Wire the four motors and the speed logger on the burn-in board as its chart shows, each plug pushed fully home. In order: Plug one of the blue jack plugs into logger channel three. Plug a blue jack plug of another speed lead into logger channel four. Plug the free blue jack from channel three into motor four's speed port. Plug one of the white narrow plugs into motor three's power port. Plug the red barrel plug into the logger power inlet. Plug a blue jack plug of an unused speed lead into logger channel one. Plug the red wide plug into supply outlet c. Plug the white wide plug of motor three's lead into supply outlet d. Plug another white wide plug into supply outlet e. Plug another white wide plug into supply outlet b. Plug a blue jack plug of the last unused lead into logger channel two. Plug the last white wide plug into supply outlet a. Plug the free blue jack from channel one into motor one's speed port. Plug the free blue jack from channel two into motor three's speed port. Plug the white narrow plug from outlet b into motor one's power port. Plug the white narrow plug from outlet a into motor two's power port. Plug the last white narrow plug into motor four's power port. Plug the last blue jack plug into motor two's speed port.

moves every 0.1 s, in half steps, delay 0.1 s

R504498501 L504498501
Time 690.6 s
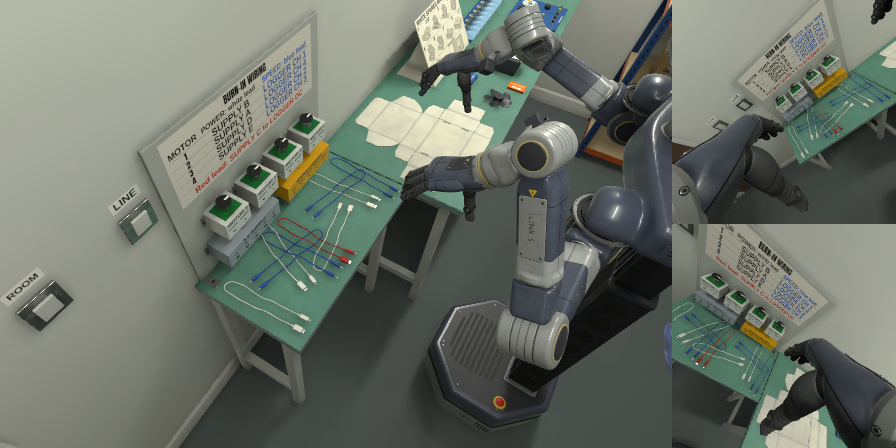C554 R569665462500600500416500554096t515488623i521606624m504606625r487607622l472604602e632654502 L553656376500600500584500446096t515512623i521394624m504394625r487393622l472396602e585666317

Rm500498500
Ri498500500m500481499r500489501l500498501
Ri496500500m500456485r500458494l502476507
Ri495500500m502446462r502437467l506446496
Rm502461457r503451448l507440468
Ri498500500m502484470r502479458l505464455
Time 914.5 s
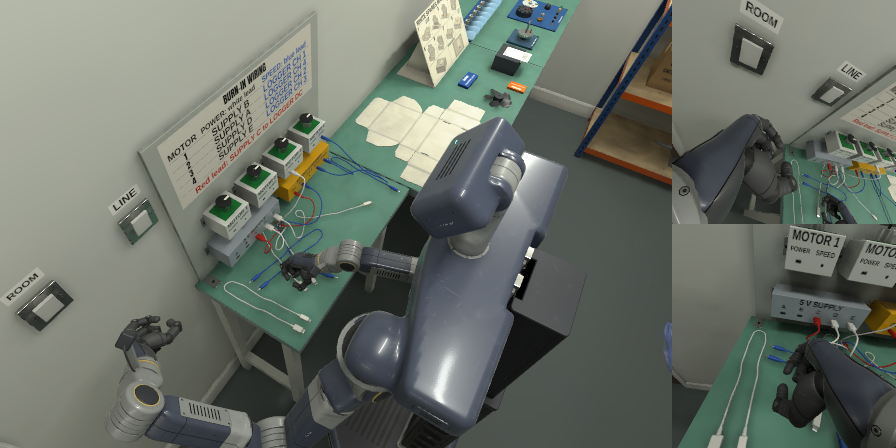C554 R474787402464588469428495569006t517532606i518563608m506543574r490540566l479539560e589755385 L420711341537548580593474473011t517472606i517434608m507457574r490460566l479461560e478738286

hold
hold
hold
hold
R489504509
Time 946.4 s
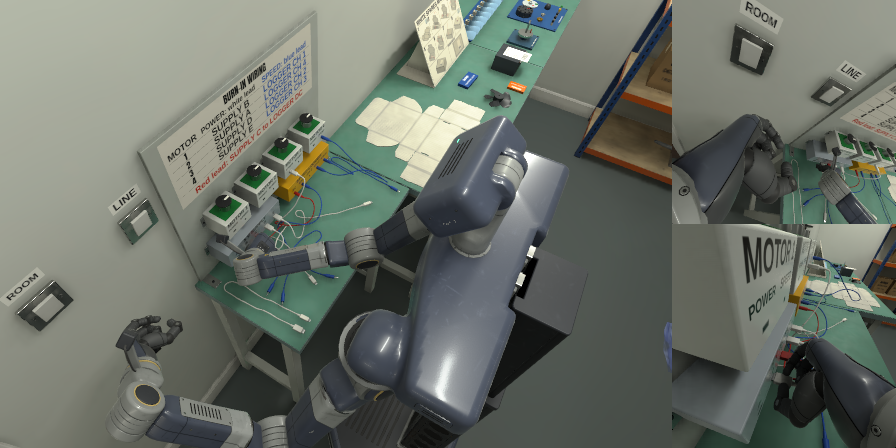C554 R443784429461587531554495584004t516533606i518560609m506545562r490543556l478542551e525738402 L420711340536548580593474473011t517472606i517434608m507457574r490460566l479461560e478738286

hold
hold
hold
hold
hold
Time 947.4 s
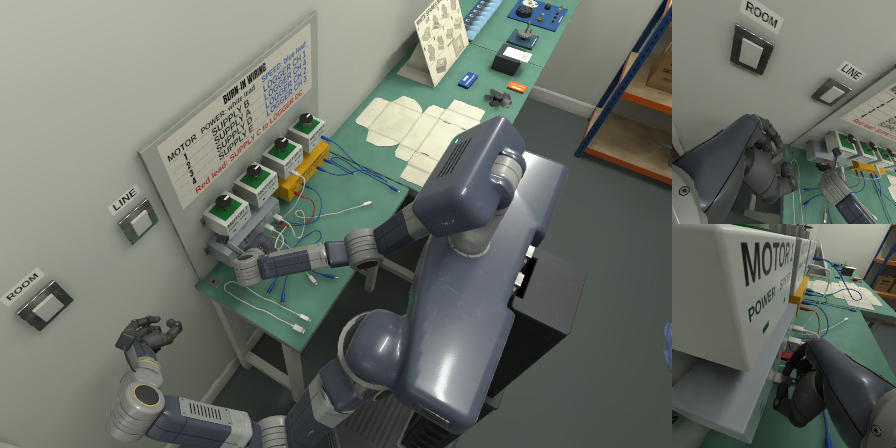C554 R442783429459586532554495584004t517533607i518560609m506545562r490543556l478542551e525738402 L419711340537548580593474473011t517472606i517434608m507457574r490460566l479461560e478738286

R492496507
R491496508
hold
hold
hold
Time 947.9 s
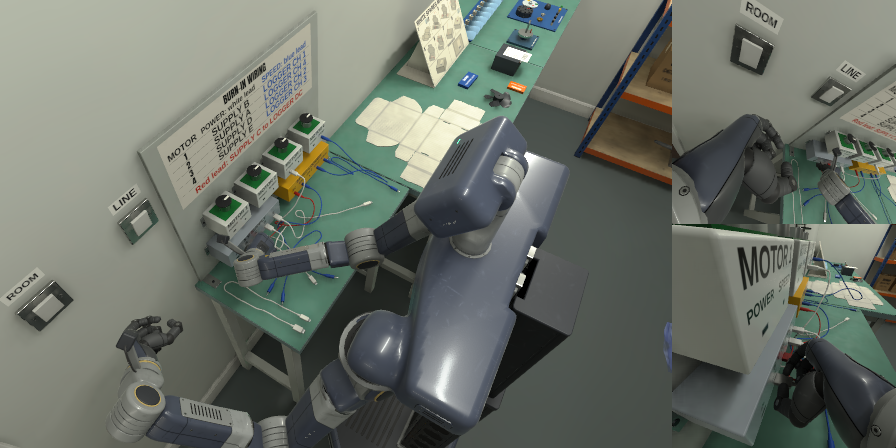C554 R442783429458585533554495584004t516533606i518560609m506545562r490543556l478542551e525738402 L420711340536548580593475473011t517472606i517434608m507457574r490460566l479461560e478738286

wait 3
R498498504t506522487i505479486
R503498501t503510495i502490495
R503498501500500500500t500499500i500500501
Rt500498500i500502500
R504492500t500497500i500503500
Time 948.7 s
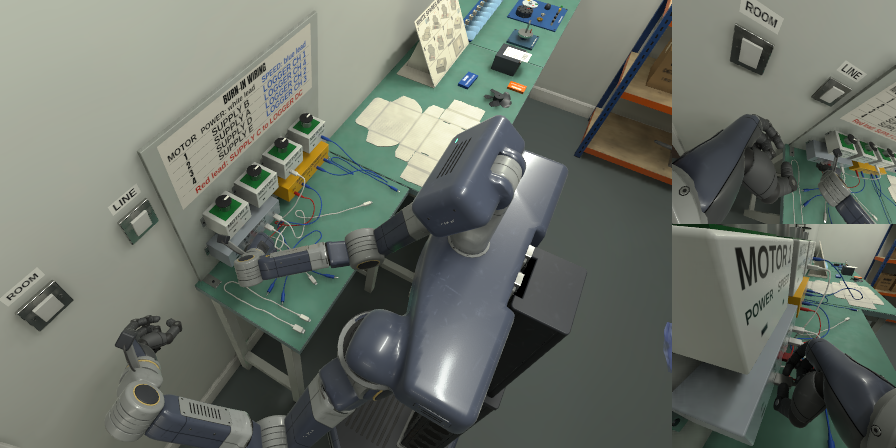C554 R442783429458585533554495584005t516533606i518560609m506545562r490543556l478542551e525738402 L419711340537548580593474473011t517472606i517434608m507457574r490460566l479461560e478738286

R506482499t500495501i500504499
R514472496t500497500i499504500m500500502r500499501l500499501
R522468490i499503500m500499506r500499502
R534468483t501500500m500498507r500498506l501498505
R542470476500498500500t501500500m500499507r500499504l501499504
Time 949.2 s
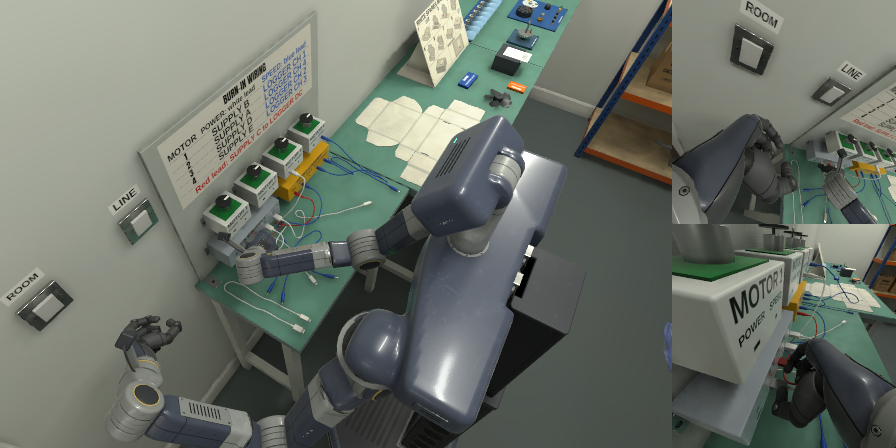C554 R444778428458585533554495584011t516528606i517566608m506544565r490542557l478541551e527740402 L419711340537548580593474473011t517472606i517434608m507457574r490460566l479461560e478738286

R541480463500488500500i500500499m500500505r500499507l501499506
R537490448498474501500m500501504r500499505
R530504427497460502500r500499503l500499503e556534505
R522516414497448502500r500500501e559532505
R514524416497442502500r500500501l500500501e564528507
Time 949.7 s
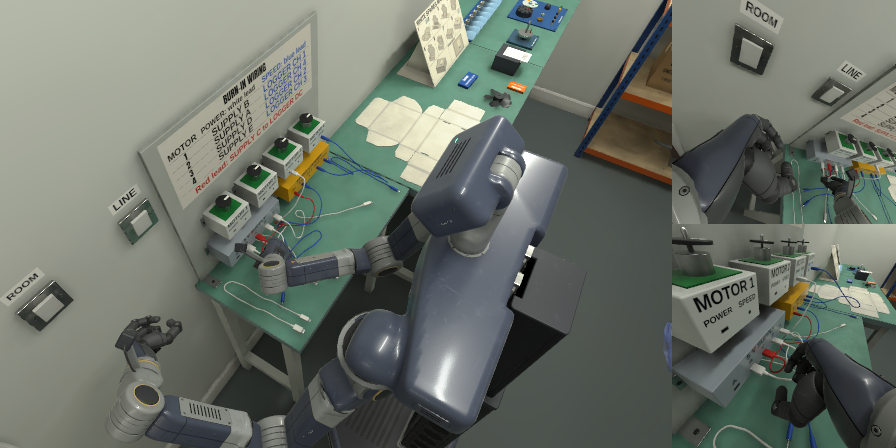C554 R454774412451585520532497595011t517528606i517566608m506544574r490540565l479539559e543750403 L419711340537548580593474473011t517472606i517434608m507457574r490460566l479461560e478738286

R509526428495436503500
R507528445493434500500
R506530459492432498500
R506530478494432497500
R506532494495432496500
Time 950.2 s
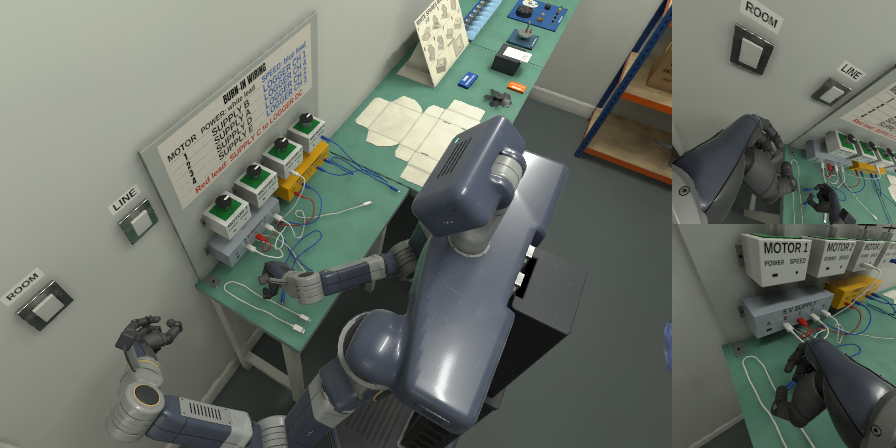C554 R455782394449585486477502597011t517528606i517566608m506544574r490540566l478539560e559756405 L420711340537548580593474473011t517472606i517434608m507457574r490460566l479461560e478738286

R508534514494432494500
R510534533496434493500
R510534550499442494500
R511536556500450496500
R508534551500462496500
